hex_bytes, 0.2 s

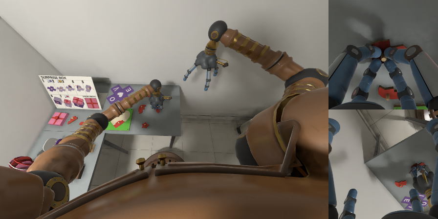R 250 557 569, 0 100 0, -98 0 -19, 195, tips 0 -110 179, 109 0 179, 0 109 179, -109 0 179. L -60 859 504, 0 100 0, 63 0 -78, 16, tips 0 17 179, 19 0 179, 0 -19 179, -17 0 179. Base. Camera 1686, 0 88 48, 100 0 0

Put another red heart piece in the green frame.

800800800800800800000800800800800800800800800800800800800800800800800800800FFF8007D98017DD8008038008227F482C800801800800800
